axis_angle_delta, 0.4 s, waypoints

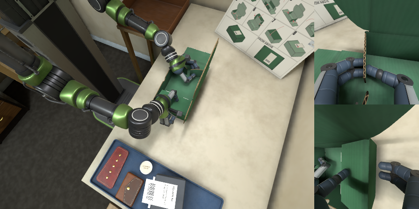R 535 -53 58, 27 36 -90, 16 -93 -32, 60, tips 0 -45 134, 12 32 132, -12 32 132. L 545 172 19, 81 19 -56, 17 -98 -8, 0, tips 0 5 125, 12 -10 132, -12 -9 129. Base. Camera 628 -263 706, -25 28 -93, 87 48 -9

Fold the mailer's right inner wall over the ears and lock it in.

right position: 0.6 -0.8 -3.1; rotation: -0.95 -0.07 -0.32 21.4; gripper: 4.6; thumb: 0.0 1.3 -0.1; index: 0.0 -0.3 -0.1; middle: 0.0 -0.2 -0.1
left position: 0.1 -0.5 -0.2; rotation: 0.14 -0.98 -0.15 3.3; gripper: 0.0; thumb: 0.0 -1.1 -0.8; index: 0.0 1.5 -1.0; middle: 0.0 1.3 -0.7
base: 0.0 0.0 0.0
